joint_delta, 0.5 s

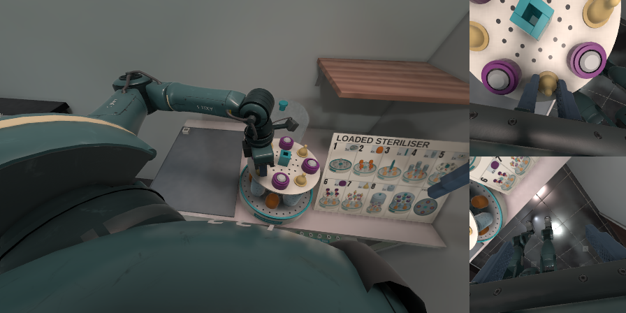R joints 106 52 -87 112 -75 101 -118, 404 -213 357, 0 0 -100, 0 -100 0, 110. L joints 77 52 -81 128 -101 84 24, 373 150 216, 11 -14 -98, -77 -64 0, 26. Torso joints 491. Base. Head 36 49. Camera 92 46 596, 53 39 -75, 59 -80 0

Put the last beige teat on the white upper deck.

L500500500500499500500513
